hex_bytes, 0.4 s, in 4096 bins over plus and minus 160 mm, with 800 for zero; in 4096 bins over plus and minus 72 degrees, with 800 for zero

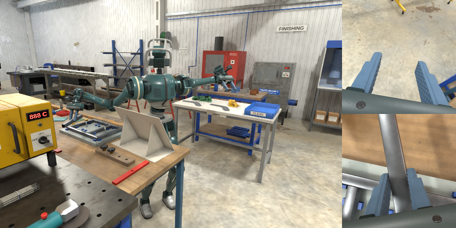R -713 479 1455, -8 87 -48, -98 1 18, 24. L 406 223 1384, 25 53 -81, -95 -2 -30, 49. Base. Camera 619, 1 28 96, 100 -2 0

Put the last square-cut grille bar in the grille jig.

61C9C86DF7947EF8C3FF68008008008008008008D2800800800
